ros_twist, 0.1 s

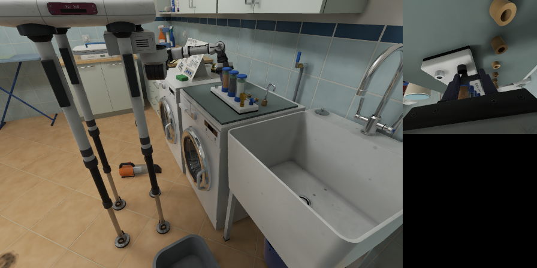R 693 59 925, -2 -55 -83, 100 -6 1, 43. Base. Camera 78 -1023 1307, 31 79 -53, 93 -38 -1

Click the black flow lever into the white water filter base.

twist: {linear: {x: 0.000, y: 0.000, z: 0.000}, angular: {x: 0.00, y: 0.00, z: 0.00}}
gripper: {position: 0.033}
cmd_vel: {linear: {x: 0.000, y: 0.000}, angular: {z: 0.00}}
